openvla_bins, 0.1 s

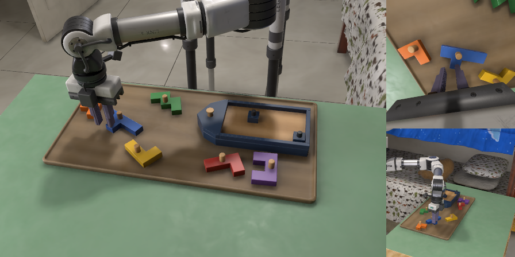R -210 -20 919, 6 72 69, 96 15 -24, 22. Camera 654, -6 -71 -70

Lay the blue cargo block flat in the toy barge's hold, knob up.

128 128 128 128 128 128 14
